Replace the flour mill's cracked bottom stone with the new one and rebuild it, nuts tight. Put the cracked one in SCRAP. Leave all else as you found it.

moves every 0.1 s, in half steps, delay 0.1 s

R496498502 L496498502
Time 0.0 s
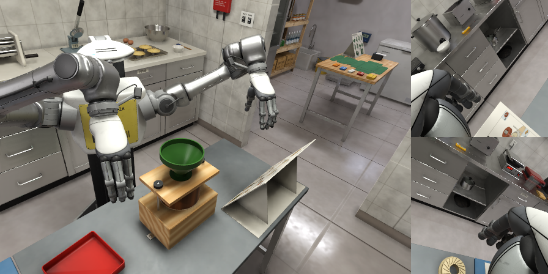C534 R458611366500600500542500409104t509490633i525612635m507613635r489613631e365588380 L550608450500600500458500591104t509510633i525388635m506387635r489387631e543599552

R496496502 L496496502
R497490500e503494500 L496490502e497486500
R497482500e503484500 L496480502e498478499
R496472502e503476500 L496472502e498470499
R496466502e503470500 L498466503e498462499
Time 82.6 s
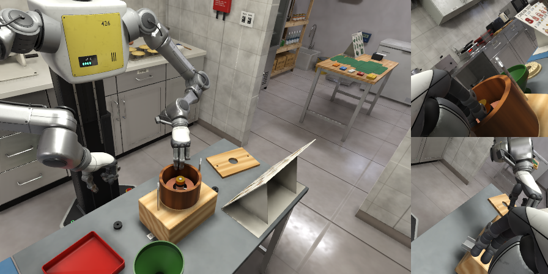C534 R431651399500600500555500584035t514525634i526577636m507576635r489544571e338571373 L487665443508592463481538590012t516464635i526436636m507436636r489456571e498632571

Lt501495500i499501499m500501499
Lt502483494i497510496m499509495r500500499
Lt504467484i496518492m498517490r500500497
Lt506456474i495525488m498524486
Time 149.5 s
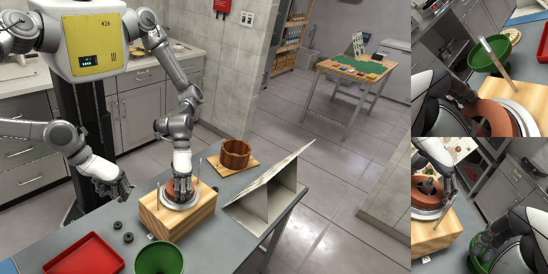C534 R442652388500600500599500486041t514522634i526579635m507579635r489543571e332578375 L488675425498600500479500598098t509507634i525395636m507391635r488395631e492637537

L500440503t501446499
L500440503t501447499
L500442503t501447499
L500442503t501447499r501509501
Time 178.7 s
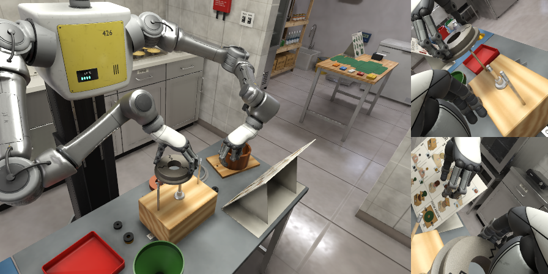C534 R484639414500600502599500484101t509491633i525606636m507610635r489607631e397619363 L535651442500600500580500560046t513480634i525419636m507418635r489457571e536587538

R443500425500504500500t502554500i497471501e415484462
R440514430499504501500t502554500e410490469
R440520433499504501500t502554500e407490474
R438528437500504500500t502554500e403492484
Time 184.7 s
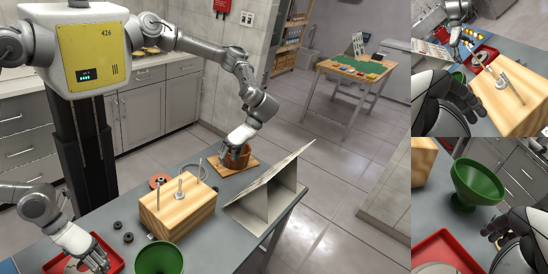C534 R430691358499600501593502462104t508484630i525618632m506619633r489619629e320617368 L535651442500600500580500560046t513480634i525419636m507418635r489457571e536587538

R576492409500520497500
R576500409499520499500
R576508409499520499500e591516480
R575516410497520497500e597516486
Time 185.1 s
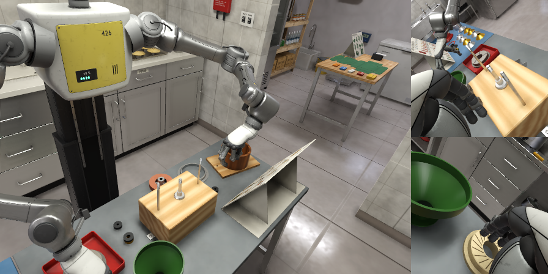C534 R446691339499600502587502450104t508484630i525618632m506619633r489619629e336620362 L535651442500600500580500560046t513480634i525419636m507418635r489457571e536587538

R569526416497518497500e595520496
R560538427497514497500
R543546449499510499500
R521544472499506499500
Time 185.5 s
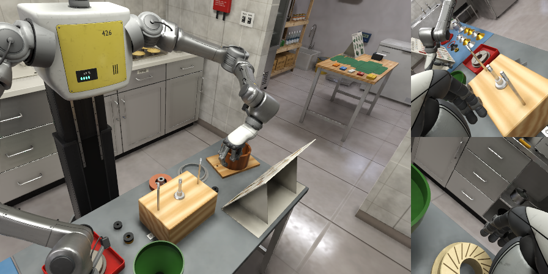C534 R460698322501600503580501440104t508484630i525618632m506619633r489619629e355623360 L535652442500600500580500560046t513480634i525419636m507418635r489457571e536587538

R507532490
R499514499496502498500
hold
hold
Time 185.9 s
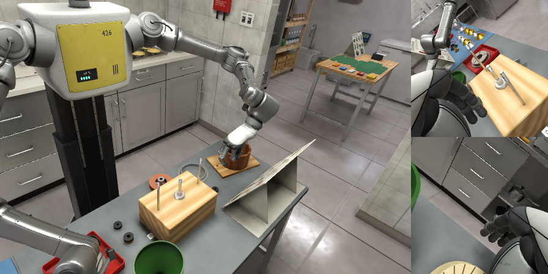C534 R462703319501600502579500438104t508484630i525618632m506619633r489619629e361626362 L535651442500600500580500560046t513480634i525419636m507418635r489457571e536587538

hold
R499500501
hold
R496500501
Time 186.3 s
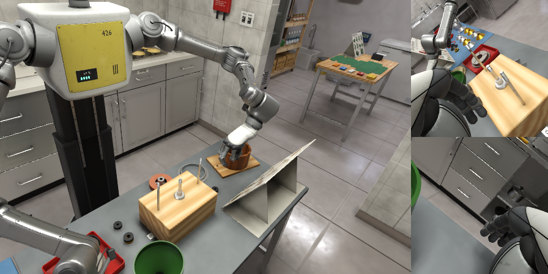C534 R462703319501600501579500438104t508484630i525618632m506619633r489619629e361626362 L535651442500600500580500560046t513480634i525419636m507418635r489457571e536587538

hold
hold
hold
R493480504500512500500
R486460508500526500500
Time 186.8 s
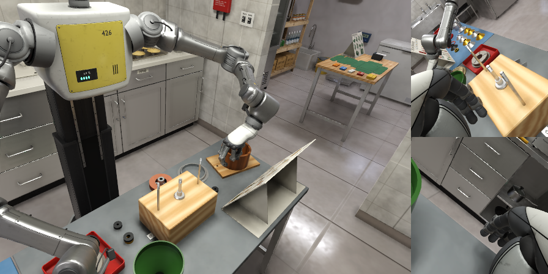C534 R462704319501600501579500438104t508484630i525618632m506619633r489619629e361627362 L535651442500600500580500560046t513480634i525419636m507418635r489457571e536587538

R474446513500542500500
R464446517500556500500
R453466523500562500500e488530531
R447494525500564500500e495536538
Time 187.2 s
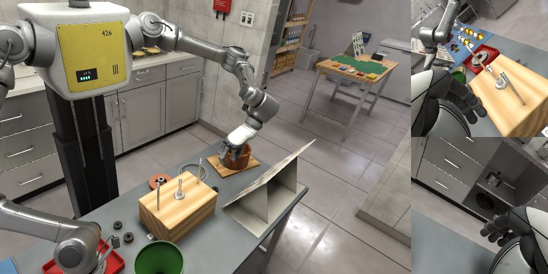C534 R457694322502600501558500419104t508484630i525618632m506619633r489619629e356630366 L535651442500600500580500560046t513480634i525419636m507418635r489457571e536587538

R448524527501564501500
R454544524500562503500
R470550517500546503500
R484544509500528503500
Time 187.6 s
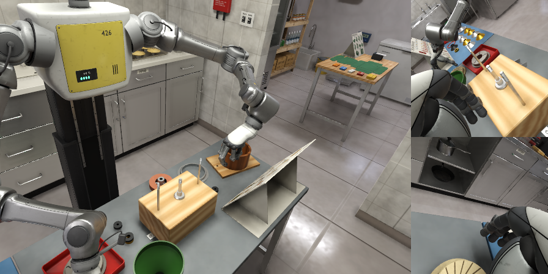C534 R447697326503600501516500401104t508484630i525618632m506619633r489619629e355639376 L535651442500600500580500560046t513480634i525419636m507418635r489457571e536587538

R493526504499512501500
hold
R497500503500500500500
hold
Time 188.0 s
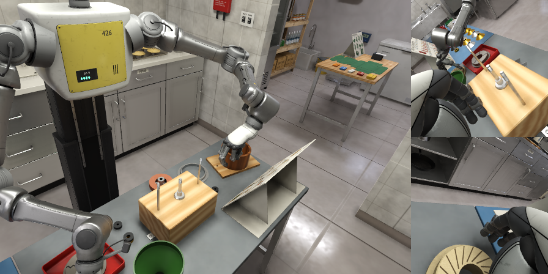C534 R445703327502600500504500400104t508484630i525618632m506619633r489619629e358642380 L535651442500600500580500560046t513480634i525419636m507418635r489457571e536587538

R499500501
R499510501
R499520501
R496526501
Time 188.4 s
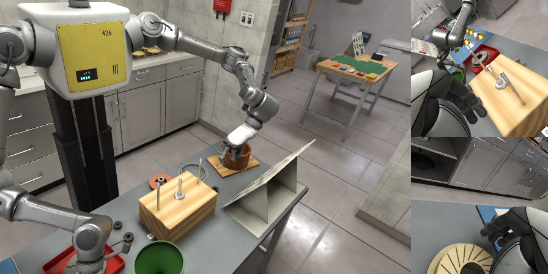C534 R445705328502600500504500400104t508484630i525618632m506619633r489619629e358642381 L535651443500600500580500560046t513480634i525419636m507418635r489457571e536587538

R497526500
R497522500
R499516501e509498497
R499508501
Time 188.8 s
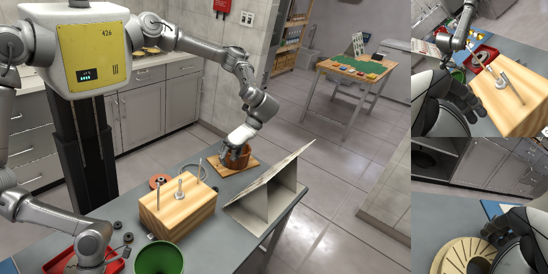C534 R445710328502600500504500400104t508484630i525618632m506619633r489619629e360643382 L535651442500600500580500560046t513480634i525419636m507418635r489457571e536587538

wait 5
R497498500
hold
hold
hold
Rt500503502i500497502m500495502r500496502
Rt500504503i500496503m500494503r500494503
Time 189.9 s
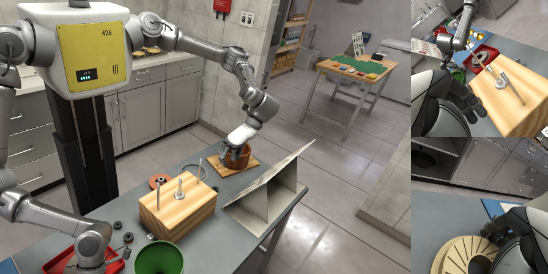C534 R445711327502600500504500400104t508484630i525618632m506618633r489619629e360643382 L535651442500600500580500560046t513480634i525419636m507418635r489457571e536587538

Rt501505503i500495503m500494502
Rt501506502i500494502m500495501r500495501
Rt501507501i500494501m500495500r500495500
Rt501505501i500499500m500499500r500495500
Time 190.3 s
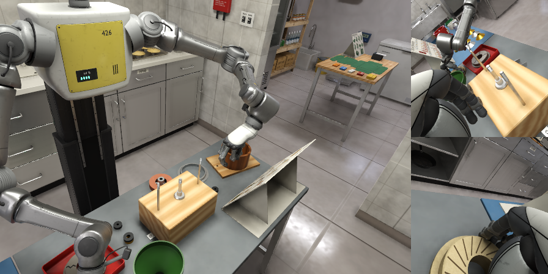C534 R445711327502600500504500400104t509490633i525612635m506611635r489611631e360643382 L535651442500600500580500560046t513480634i525419636m507418635r489457571e536587538

Rt500509502i500497501m500498500
Rt500529504i499486503m500493501r500498500
Rt502548502i499475504m500486501r500493501
Rt502553500i498472504m500485501r500492501
Rt502555499i498471503m500483500r500492501
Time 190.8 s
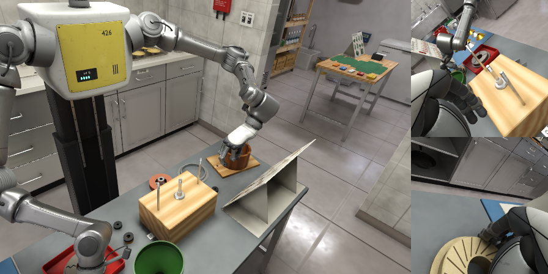C534 R445711327502600500504500400101t509492633i525609636m506609636r489608631e360643381 L535651443500600500580500560046t513480634i525419636m507418635r489457571e536587538

Rt502555499i497472503
Rt502556500i497473503
Rt502556500i497473503m500485500
Rt502556500i497473503
R497496503t502556499i497473503r501493501
R497484503t502556499
R497470503t502556499
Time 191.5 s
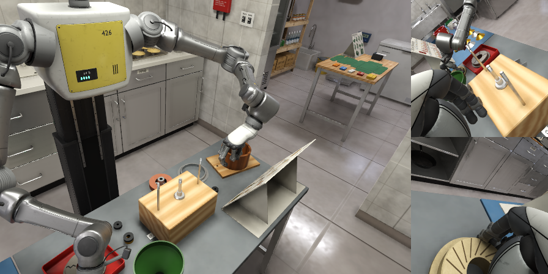C534 R445710328502600501504500400100t509491633i526608636m506608636r488606632e359643381 L535652442500600500580500560046t513480634i525419636m507418635r489457571e536587538

R499460501t502556499i497474502
R501446501500498500500t502556499i497475502
R504428504500494500500t502556499i497475502
R511414509500488500500t502556499i497475502e494480473
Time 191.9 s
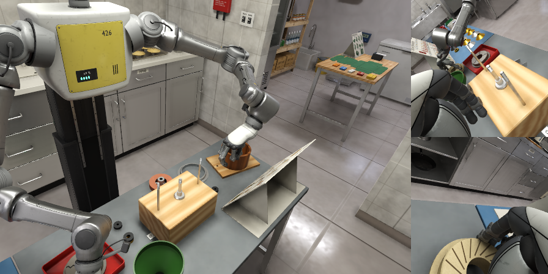C534 R445702328502600500505500400100t509491633i526607636m506608636r488606632e358642380 L535651442500600500580500560046t513480634i525419636m507418635r489457571e536587538

R517408515500484500500t502556499i497475502e498476469
R525408521500482500500t502556499i496475502e505478470
R527410526500480500500t502556499i496475502e512480472
R533412532500478500500t502556499e518480472
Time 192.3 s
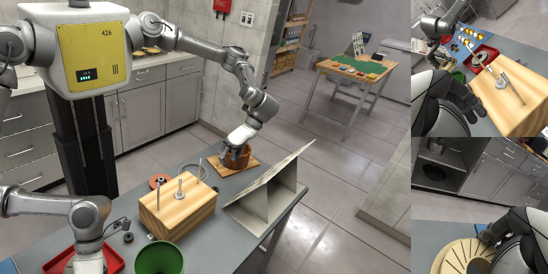C534 R449684331502600500516500401100t509491633i526607637m506608636r488606632e356638375 L535651442500600500580500560046t513480634i525419636m507418635r489457571e536587538

R537414537501476501500t502556499i496476502e524478472
R538418541501474501500t502556499i496476502m501485499r502494501e528480474
R540420545500474500500t502556499i496476502e532480476
R541424549500474500500t502556499i496476502e535480478
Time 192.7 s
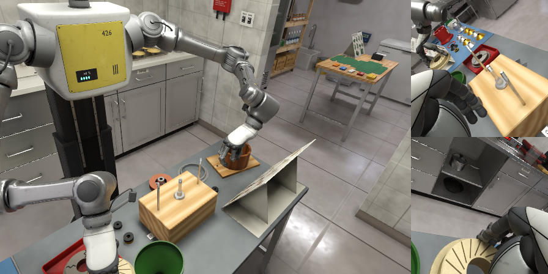C534 R457668339502600501533500406100t509491633i526607637m506608636r488606632e359634370 L535652442500600500580500560046t513480634i525419636m507418635r489457571e536587538

R542426554500472500500t502557499i496476502e539480480
R543430558500470500500t502557499i496476502e543482482
R542436562501470501500t502556499i496476502e544482483
R542440565501472501500t502556499i496476502e547482486
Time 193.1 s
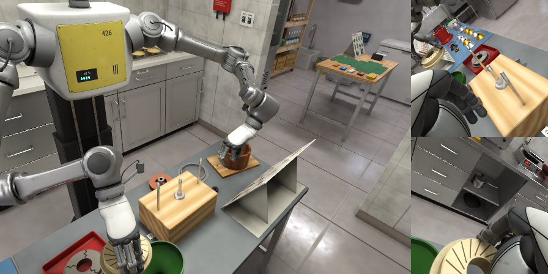C534 R466654350502600500552499414100t509491633i526607637m506608636r488606632e366631367 L535652442500600500580500560046t513480634i525419636m507418635r489457571e536587538

R540442566500472500500t502557499i496476502e548484490
R539448571501470499500t502557499i496476502e548486493
R539452576501468499500t502557499m502485500e550486494
R537458578500470500500t502557499i495476502e552488497
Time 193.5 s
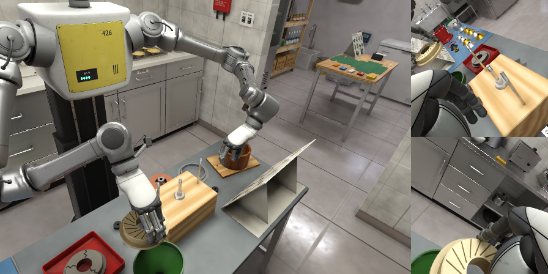C534 R475643364502600501569500427100t509491633i526607637m506608636r488606632e375628365 L535652442500600500580500560046t513480634i525419636m507418635r489457571e536587538

R534462580500470500500t502557499i495476502e552490503
R534468583501470501500t502557499i495476502r502494500e551492507
R531476586503472500500t502557499i495476502e551494510
R527484587501474499500t502557499i495476502e546498514
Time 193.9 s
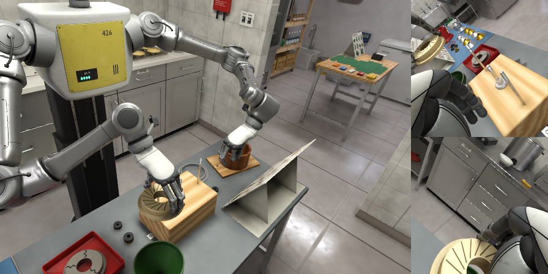C534 R483637381501600501583500444100t509491633i526607637m506608636r488606632e386626365 L535651442500600500580500560046t513480634i525419636m507418635r489457571e536587538

R524490590500472500500t502557499i495476502r503493501e545500518
R521496590500474500500t502557499i495476502e542502521
R517506591501476499500t502557499i495476502e536506524
R514516591501476499500t502557499i495476502
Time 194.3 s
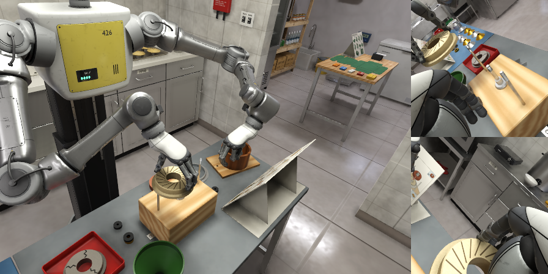C534 R488636400501600501592500461100t509491633i526607637m506608636r489606632e395626369 L535652443500600500580500560046t513480634i525419636m507418635r489457571e536587538

R510524587500476500500t502557499i495476502
R506536582500478500500t502557499i495476502
R500546576501480499500t502557499
R498558565501482499500t502557499i495477502
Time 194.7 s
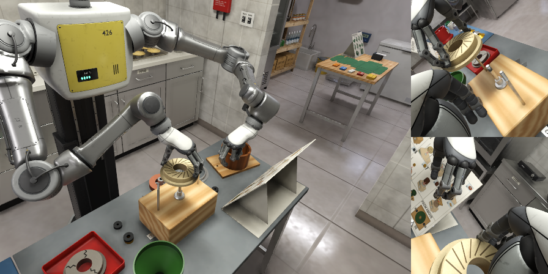C534 R491643419500600501597500476100t509491633i526606637m506608636r489606632e400629376 L535652443500600500580500560046t513480634i525419636m507418635r489457571e536587538

R496570548500486500500t502557499
R495580530501490501500t502557499i494477502
R495584513t502557499i494477502e470524512
R496576501t503557499i494477502e471520508
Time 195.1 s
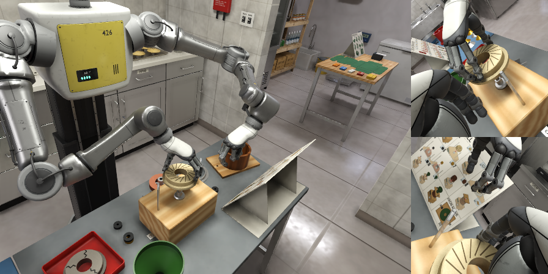C534 R491659428499600502599501486100t509491633i526607637m506608636r489606632e397635381 L535651443500600500580500560046t513480634i525419636m507418635r489457571e536587538

R496558498t503557499e477514505
R497534497500500497500t503557499
R496512498t503557499
Rt503557499i494477502
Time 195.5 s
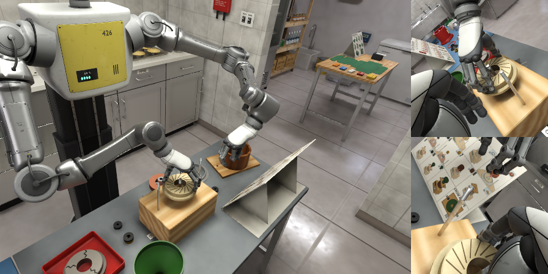C534 R491671428500600502599500486100t509491634i526607637m506608636r489606632e393638383 L535651443500600500580500560046t513480634i525419636m507418635r489457571e536587538

Rt503557499i494477502
Rt503557499i494477502
Rt503557499i494477502
R497496500t503557499i494477502
R497500500503500500500t503557499i494477502
R499504499506500500500t503557499i494477502
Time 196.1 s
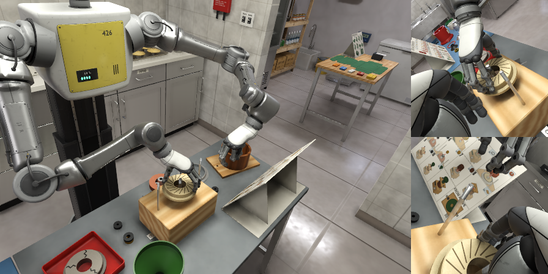C534 R491671428500600502599500486100t509491634i526607637m506608636r489606632e392639383 L535652443500600500580500560046t513480634i525419636m507418635r489457571e536587538

R497506497506500500500t503557499i494477502r503493501
R497506497504500499500t503557499i494477502
R497506497504500499500t503557499
R499506499504500499500t503557499
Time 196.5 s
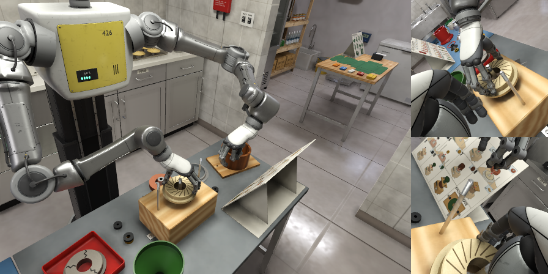C534 R491673427500600506599500486100t509491634i526607637m506608636r489606632e390639383 L535652443500600500580500560046t513480634i525419636m507418635r489457571e536587538

R497508500t503557499
R497508500t503557499r504493500
R496506501t503557499
R496506501t503557499i494478502
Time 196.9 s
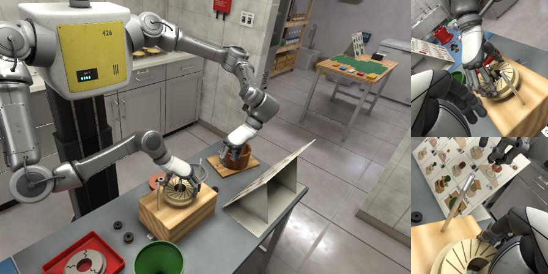C534 R491676427501600508599500486100t509491634i526606637m506608636r489606632e389640383 L535651443500600500580500560046t513480634i525419636m507418635r489457571e536587538

R497506500t503557499i494478502
R497506500t503557499
R497506500t503557499
R497508500t503557499
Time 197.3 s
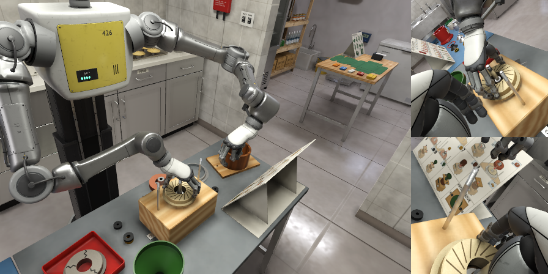C534 R491678427501600508599501486100t509492634i526607637m506608636r489607632e388641384 L535651443500600500580500560046t513480634i525419636m507418635r489457571e536587538

R497506500t503557499r504492501
R497502500t503557499i493478502
Rt503557499
Rt503557499
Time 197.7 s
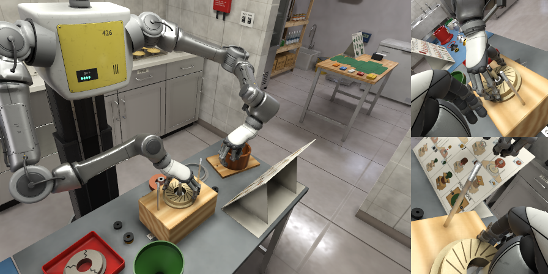C534 R491680427501600508599500486100t509491634i525607637m506608636r489607632e388641385 L535651443500600500580500560046t513480634i525419636m507418635r489457571e536587538

Rt503557499m502484500r504493501
R497502500t502549501i495482502m501487500r502494501
Rt500520503i497493501m501494500r501497500
R497500500t500501500i500501500m500501500r500500499
Rt500499500i500501500r500501500
Ri500502500m500501500
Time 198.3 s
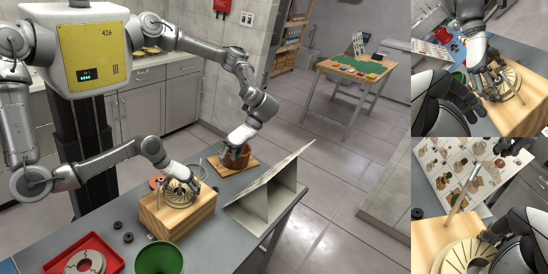C534 R491680427502600508599500486102t509490633i526607636m506609636r488607631e388641385 L535651443500600500580500560046t513480634i525419636m507418635r489457571e536587538

Rt500501500m500501500r501501501
R496498498t500499500i499503499m500502500r501502500
R496486498500502500500t500495497i499511495m500507497r500507498
R497472500i499515493m500507497r500509497
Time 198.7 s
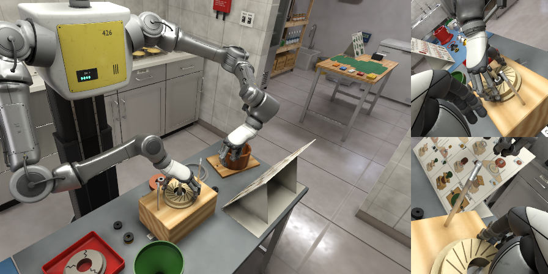C534 R491680427501600508599500486104t509488632i526609636m506611636r489609632e388641385 L535651443500600500580500560046t513480634i525419636m507418635r489457571e536587538

R497460500i499511494
R496452501t500499499i500506497r500504498
R490434504499492501500i500501499e521474472
R480418511499484501500i501502499m500501500e524464461
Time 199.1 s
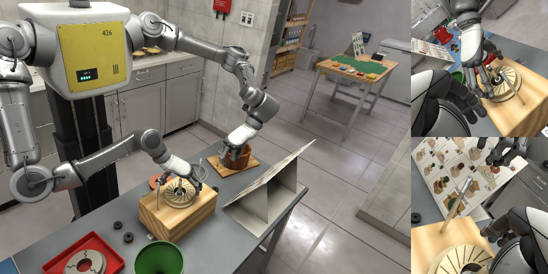C534 R491673427501600508599500485104t508484630i524618633m506618633r489618629e389640384 L535651443500600500580500560046t513480634i525419636m507418635r489457571e536587538

R464406526497472500500
R449400545497462500500
R451414559496460501500i500504498
R468434568496462501500
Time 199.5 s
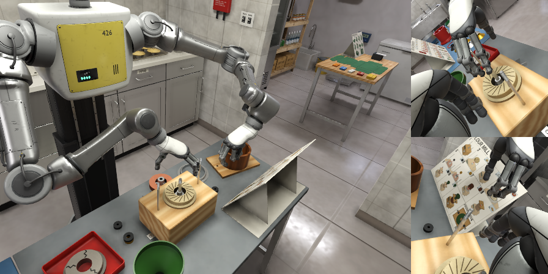C534 R484655433500600506600499504104t508484630i525616634m506618633r489619628e393633376 L535652442500600500580500560046t513480634i525419636m507418635r489457571e536587538

R499466572497464500500
R525496570497464500500
R545538565497462500500
R552572558497458500500
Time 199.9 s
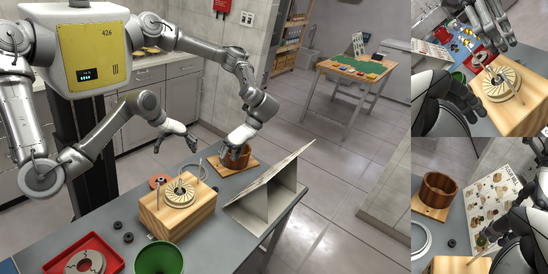C534 R483647447499600503595500530104t508484630i525615634m506618633r489619628e404628376 L535651443500600500580500560046t513480634i525419636m507418635r489457571e536587538

R545594548499458499500
R531602536500464497500
R518588525502474496500
R505564514502484496500
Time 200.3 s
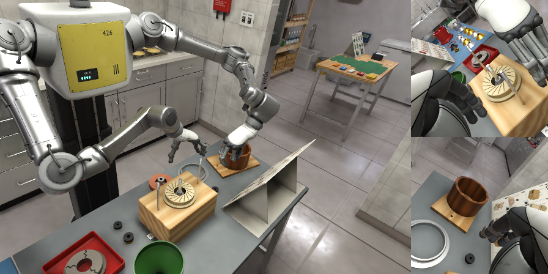C534 R493665457498600500583502556104t508484630i525615634m506618633r489619628e411627381 L535652443500600500580500560046t513480634i525419636m507418635r489457571e536587538

R500534508
R497514503500498497500
hold
hold
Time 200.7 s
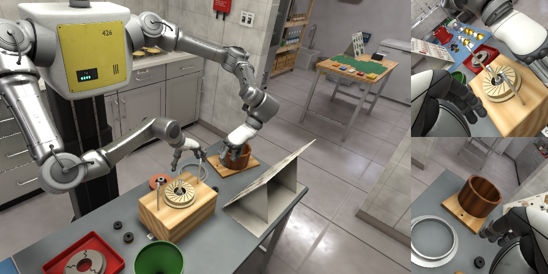C534 R494674459500600500579500562104t508484630i525615634m506618633r489619628e410629383 L535651443500600500580500560046t513480634i525419636m507418635r489457571e536587538

Ri500505497
Rt500501501i500504498r500499500
Rt500502502i501501500m500498501r499483502
Rt500504503i501499501m501497502r498452494
Rt501505502i501498501m501495502r500431464
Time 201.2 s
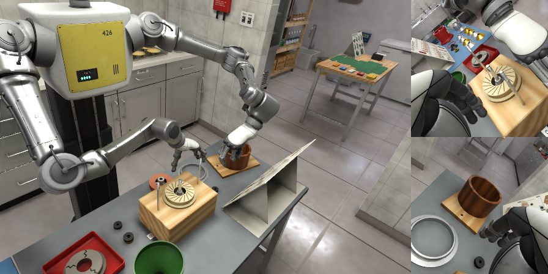C534 R494674459500600500579500562104t508485630i525615634m506618633r489614629e410630383 L535651443500600500580500560046t513480634i525419636m507418635r489457571e536587538

Rt501504502r501447445
Rr502476457
Rr501496482
Rr501499493
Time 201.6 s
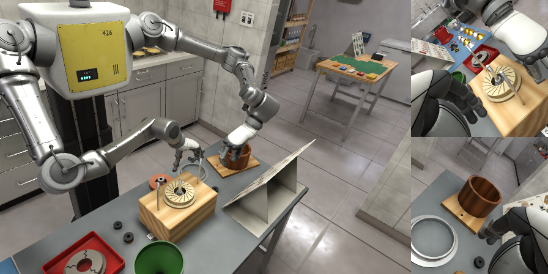C534 R494674459500600500579500562104t509490633i525613635m507613635r489543579e410630383 L535651443500600500580500560046t513480634i525419636m507418635r489457571e536587538

Rr500501495
B495504500
B484511500
B471520500
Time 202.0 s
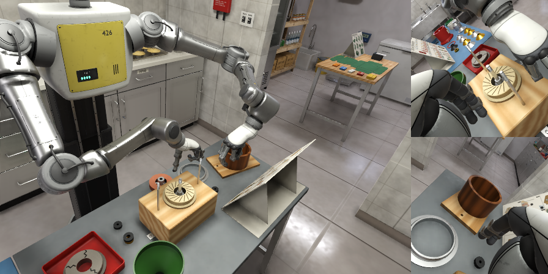C534 R494674459500600500579500562104t509490633i525613635m507613635r489544572e410630384 L535652443500600500580500560046t513480634i525419636m507418635r489457571e536587539

B461527500
B455531500
B454532500
R500500497 B458530500
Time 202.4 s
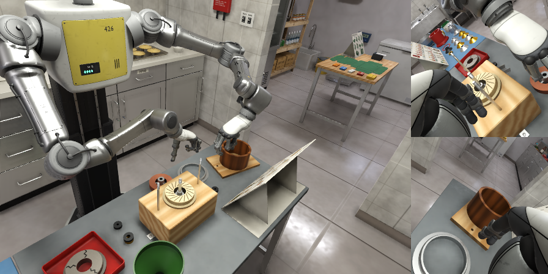C534 R490674478500600500579500562104t509490633i525613635m507613635r489544571e406630402 L531651461500600500580500560046t513480634i525419636m507418635r489457571e532587557

B465525500
B476516500
B489507500
hold
